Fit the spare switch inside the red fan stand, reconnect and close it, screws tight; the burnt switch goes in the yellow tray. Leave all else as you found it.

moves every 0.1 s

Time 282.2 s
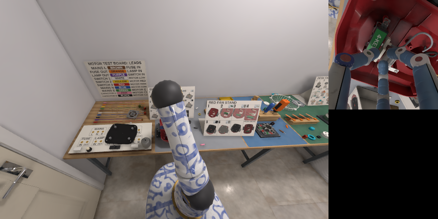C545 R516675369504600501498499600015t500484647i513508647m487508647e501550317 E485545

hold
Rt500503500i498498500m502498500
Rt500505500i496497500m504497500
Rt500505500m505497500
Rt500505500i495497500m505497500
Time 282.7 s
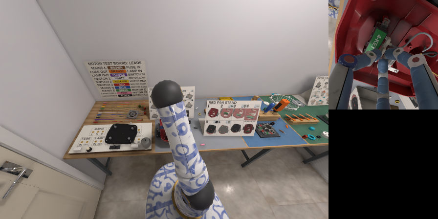C545 R516675369504600501498499600006t500489647i510506647m490505647e501550317 E485545

Rt500500499i495497500m505497500
Rt500499500i495497500m505497500
Rt500504498i496498497m504498497
Rt500508497i493496495m507496495
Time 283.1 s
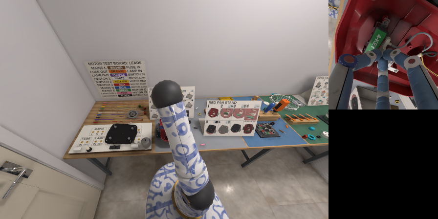C545 R516675369504600501498499600001t500489646i507504647m494503647e501550317 E485545

Ri493496495m507496495
R500501500m507496496
R500503500499499501500t500506497i492496495m508495495
R500505500499499502500t500507497i491495495m509495495
R500507500500498503500t500508497i490494494m510494494
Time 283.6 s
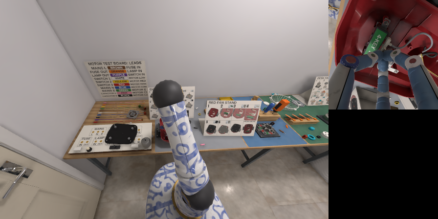C545 R516676369503600500497500600000t500492645i506504646m494504646e502550318 E485545

R499508500t500508496i489494493m511493493
R499508500499499502500t500509496i488493492m512493492e499505505
R499508501i487492491m513492491e498505505
Rt500510495i487491491m514491490
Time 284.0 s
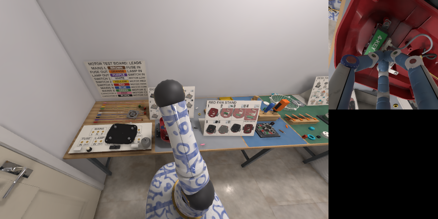C545 R515676369500600500495500600000t500493645i506504646m494504646e503550319 E485545

R499506501i486491490m515491490
R499504501t500511494i485490489m516490489
R499502500t500512494i484489488m517489488
R499500500
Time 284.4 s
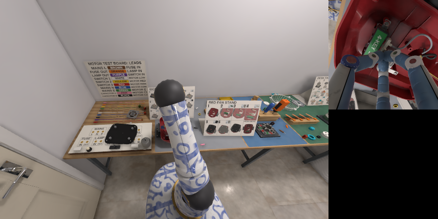C545 R515676369500600500495500600000t500494645i505504646m494504646e503550318 E485545

Rt500507496i489493492m512493492
Rt500498500i500499498m500499498
Rt500491502i507504501m493504501
Rt500491502i508504501m492504501
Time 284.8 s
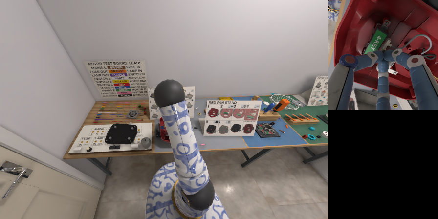C545 R515676369500600500495500600004t500490645i509505645m491505646e503550318 E485545

Rt500491502
hold
Rt500499500
hold
R500501500
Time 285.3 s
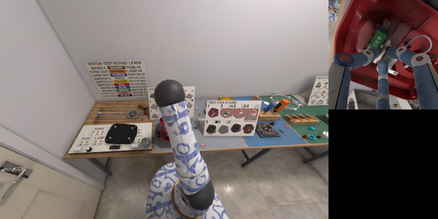C545 R515676369500600500495500600016t500484647i514508646m486508647e503550318 E485545

R500502500
R500503500
R500503500
hold
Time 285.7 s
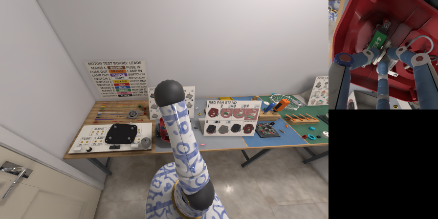C545 R515677369500600500495500600016t500484647i514508646m486508647e503550319 E485545

hold
Rt500503500i498499500m503498500
Rt500505500i496498500m505497500
Rt500505500
Rt500505500i496497500m505497500
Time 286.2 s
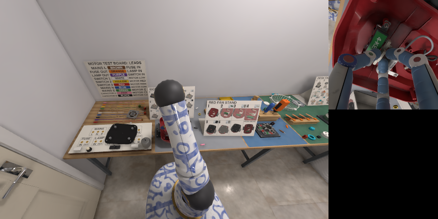C545 R515677369500600500495500600009t500487647i511507647m490506647e503550319 E485545

Rt500500499i496497500m501499500
Ri495497500
Ri495497499m500500499
Ri494496499
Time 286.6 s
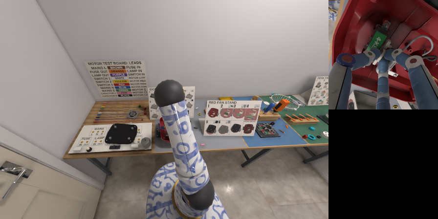C545 R515677369500600500495500600007t500486647i508505648m490506647e503550319 E485545

Rt500508497i491494494m510494494
Rt500514493i484490488m518489488
Rt500519490i479486482m523486484
hold
Ri481487484
Ri480487484
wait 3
R500498500
hold
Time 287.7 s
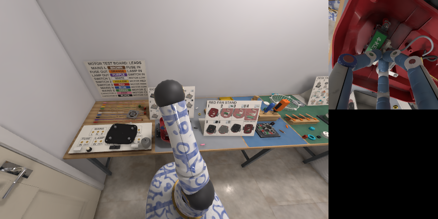C545 R515677369500600500495500600001t500488646i505504646m494504646e503550319 E485545

R500497500
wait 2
R500498500
Rt500513493i485490489m516491489
Rt500505498i495497497m506497497
Rt500499500i501500500m499500500
R500499500t500499500i501501500m499501500
Rt500499499i501501499m498501499
Rt500498499i502501499
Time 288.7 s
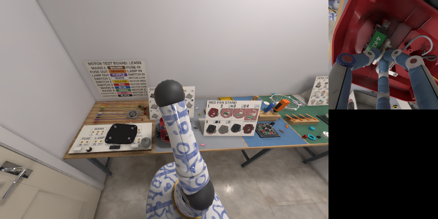C545 R515677369500600500495500600005t500486647i507505647m493505646e503550319 E485545

Rt500497499i503501499m497501499
Ri502501500m498501500
R500499499t500499500i503501500m496502500
R500497499t500501501i504502501m497502501
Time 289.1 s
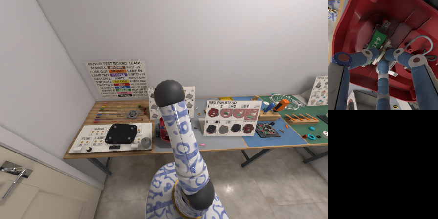C545 R515677369500600500495500600011t500483646i509507646m490506645e503550318 E485545

R500494500t500498501i507503501m494503501
R501487500t500492500i511505500m490505501
R501481500t500492500i509505500
R500481499
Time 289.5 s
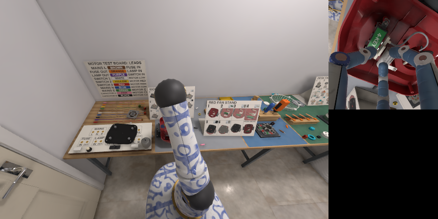C545 R515672369500600500495500600028t500477646i518511646m481511646e504548315 E485545

R500485500
R500492500
hold
hold
Rt500499500i501500500m499501500
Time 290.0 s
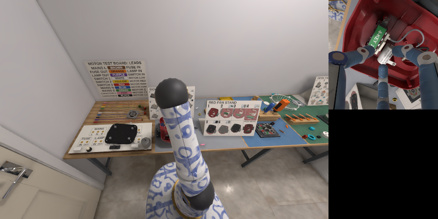C545 R515668369500600500495500600033t500475647i521513646m479512646e504546313 E485545

Rt500491503i508504503m492504503
Rt500474505i523513505m477514505
Rt500455503i539522503m461523503
Rt500456498i542524498m459524498
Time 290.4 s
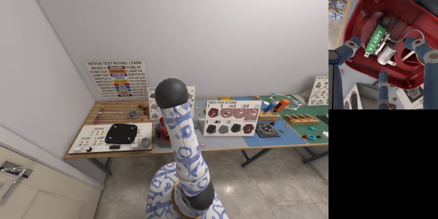C545 R515668369500600500495500600097t500442652i548528652m451528652e504546313 E485545

Rt500468495i530517495m470517495
Rt500484495
Rt500493498
Rt500497499
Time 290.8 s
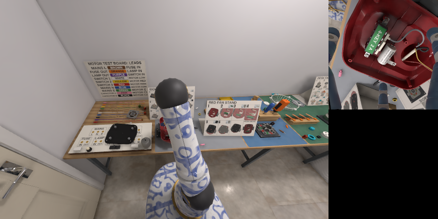C545 R515668369500600500495500600142t500418647i570541647m430541647e504546313 E485545

Rt500499500
R499499500500499500500t500506500i498499500m502499500
R495497501500494500500t500513500i493496500m507496500
R489496502500487500500t500512500i490494500m510494500
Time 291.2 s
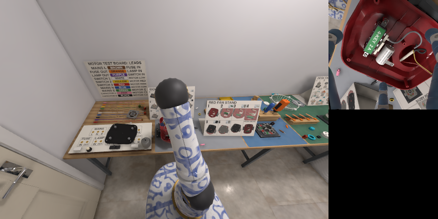C545 R514667369500600500489500599134t500427647i566538647m434538647e504546312 E485545

R478495504500476500500t500510500i491494500m509495500
R468494505500466500500t500506500i491495500m509495500
R462495506501460500500t500505500i491495500m509495500
R460497506501457500500t500504500i491495500m509495500
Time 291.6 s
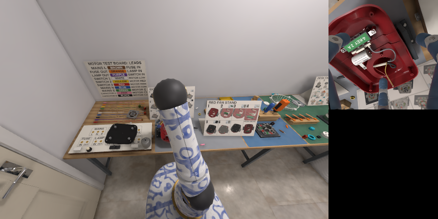C545 R502665371500600500448500585114t500435647i556532647m444532647e503545311 E485545

R459498507500457500500t500505500i491495500m509495500
R458498507500457500500t500507500i491495500m509495500e490507504
R458497507500457500500t500508500i490495500m509495500e489507505
R458497506500457500500t500508500i490494500m509494500
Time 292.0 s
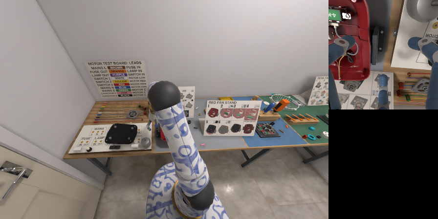C545 R481664374501600500404501528090t500443647i544526647m456526647e499548313 E485545

R459497507501457500500t500508499i490494496m510494496
R460498507501457500500t500508500i490494492m510494493
R459498507500457501500t500508500i490494488m510494489
R459498507500457501500t500510496i490494489m510494489
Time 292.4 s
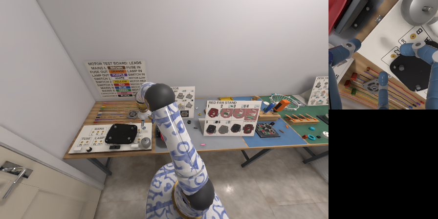C545 R464663377500600499407500464063t500453647i531518638m469518639e496553317 E485545

R459498507500458500500t500512491i491494493m510495492
R458498507500457500500t500512488i495497497m508496496
R459501507500457501500t500512490m502499499
R460504507501457501500t500509494i497499500m503498500e486522511
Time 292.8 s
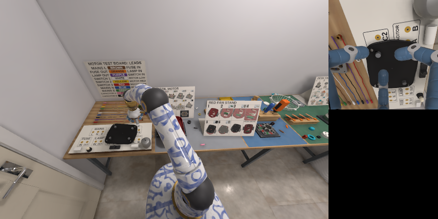C545 R446663380501600499448500415042t500469634i524514633m476514633e491561323 E485545

R462508506501457501500t500507497e484525511
R465513505500457500500t500502501i498499499m502498499
R473521505500459500500t500499501i492495495m509495495
R482526503501462501500t500497500i499499500m500500499
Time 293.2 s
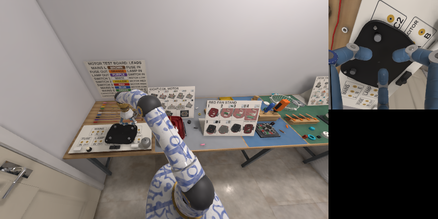C545 R432670382501600499508499400032t500472634i519511631m481511631e485573329 E485545

R490523501501471501500t500503499m499501501
R495516501501482501500i503502502
R498508501500491501500
hold
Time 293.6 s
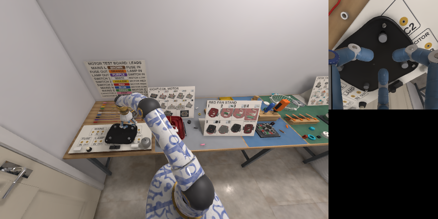C545 R430676383500600500532500405033t500475633i521512632m479512633e483579332 E485545

R501500500
hold
R501501500t500501500i499500500m501500500
R501504501
R502510502
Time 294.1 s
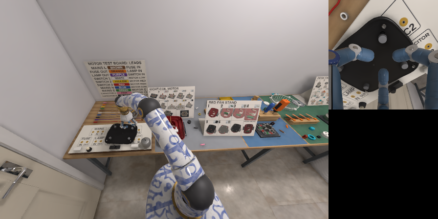C545 R430677383500600500532500405033t500476633i521512632m479512633e484579332 E485545

R503518505
R504524506501501500500
R504524506
R503521504
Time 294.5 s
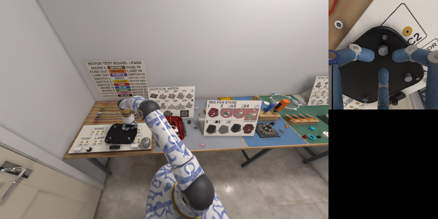C545 R432686385500600500531500405032t500476633i521512632m479512633e483584334 E485545

R501517502500500500500
R501513500
R500509500
R500506500
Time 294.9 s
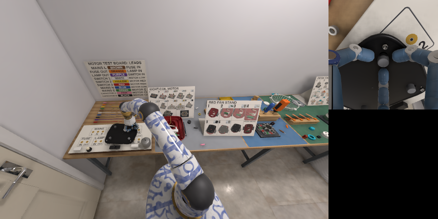C545 R432692386500600500531500405032t500476633i521512632m479512633e482588336 E485545

hold
hold
Rm499499500
Rt500505500i496497500m504497500
hold
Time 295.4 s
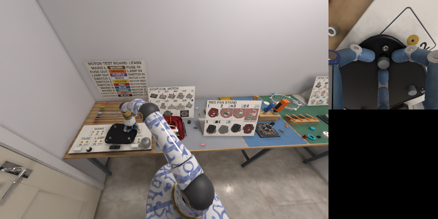C545 R432693386500600500531500405028t500478633i519511633m481511633e482589336 E485545

Ri496497500
Rt500504500i496497500m504498500
Ri496498500m504498500
Rt500503500i496498500m504498500
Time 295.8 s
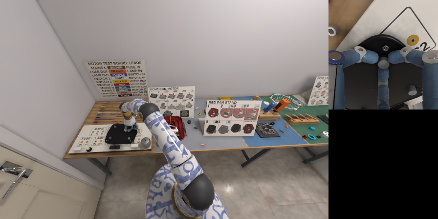C545 R432693386500600500531500405019t500483633i515508633m485509633e482589336 E485545

Rt500504500i496498500m504497500
Rt500504500i499500500m499500500
Rt500502500
Rt500504497i493496495m508496495
Rt500508493i486492489m515491489
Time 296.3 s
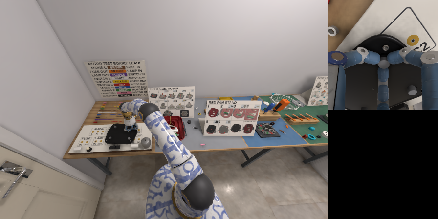C545 R432693386500600500531500405015t500486633i513508633m486508633e482589336 E485545

Rt500510492i484490487m517490487
Ri483491487
R500500500t500511492i483491487
Rm517491488
Ri482490486m517491487
Rm518491487
Rt500512491i482490485m518491486
Ri481490485
Rm519491486
R500499500500500501500
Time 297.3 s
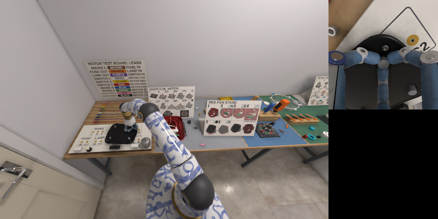C545 R432693386500600500531500405014t500485633i513507633m487507632e482589336 E485545

R500497500499500503500
R501495500499500504500
R501493500499500504500
R500490500498500505500
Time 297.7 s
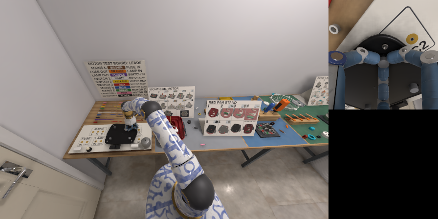C545 R432691386495600499531500405014t500485633i514507633m487508633e485587336 E485545

R500487500498500505500
R501483500
R501483500
R500486499499500501500
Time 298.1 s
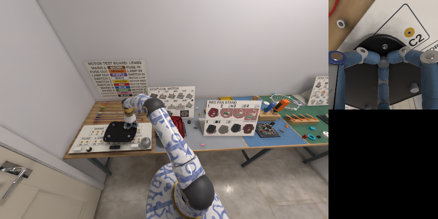C545 R432684386491600498531500405014t500485633i514507633m487508633e488582336 E485545

R500492500
hold
R501498500
hold
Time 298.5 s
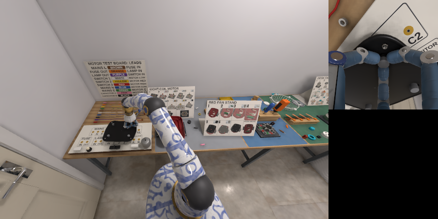C545 R432683386491600497531500405014t500485633i514507633m487508633e488581336 E485545

hold
R504495499500502500500
R510489498500504501500
R520479496499507501500i480491484m518490484
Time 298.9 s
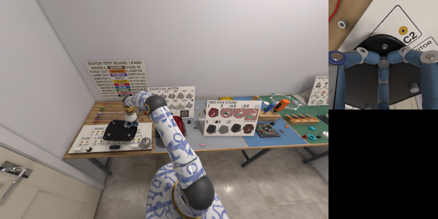C545 R435679385490600498527500404014t500485633i514507633m487508633e490578336 E485545

R528472494499510501500
R533469492499512500500
R536470491499513500500e521463482
R539477491499515501500
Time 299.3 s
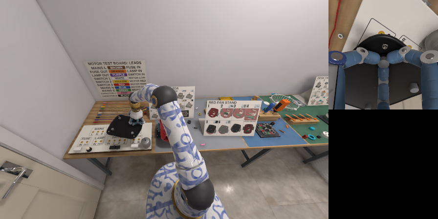C545 R447668382490599499511500401014t500485633i514507633m487508633e499563330 E485545

R542486490499517501500
R545494489499518500500
R546498488499518500500
R545500488499518501500
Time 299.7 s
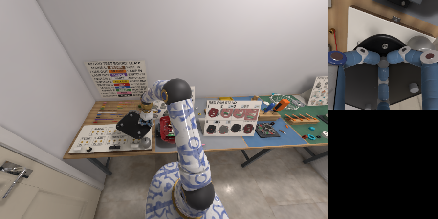C545 R469665377489599502482500402014t500485633i514507633m487508633e509552323 E485545

R544500488499519501500
R543500488499519500500i479492484
R542500487499519500500
R541500487499518501500
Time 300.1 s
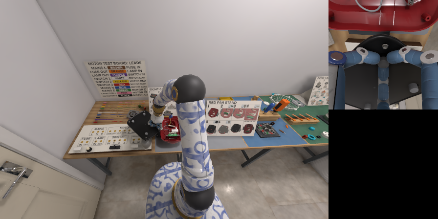C545 R487665372489599505455499411014t500485633i514507633m487508633e517545317 E485545

R540500488499518501500
R539500489499519501500
R538500489499519501500
R538500490499519501500
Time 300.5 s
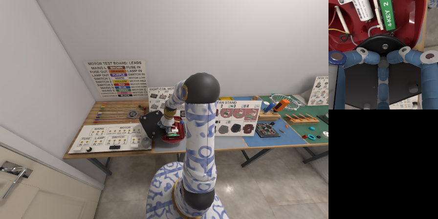C545 R502665368489599507434497425014t500485633i514507633m487508633e523541311 E485545

R536500490499518500500
R535501491500518500500
R534502491500519500500
R533503492500518501500
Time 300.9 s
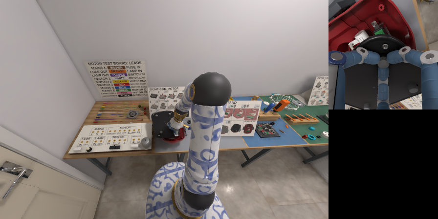C545 R517666364490599509416497446014t500485633i514507633m487508633e527539308 E485545

R529503493499516501500
R522502495499512500500
R514501497500508500500
R506500498
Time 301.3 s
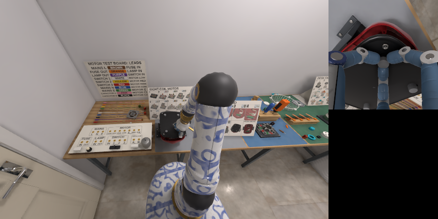C545 R527667361491599510407496464014t500485633i514507633m487507633e531539307 E485545

hold
hold
hold
R500502500501500500500
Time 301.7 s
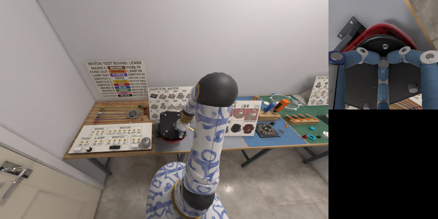C545 R527667361492599510407496463014t500485633i514507633m487508633e531539307 E485545

R500504500i479493485
R501508500501499500500e499503506
R501510500502498500500
R500510500
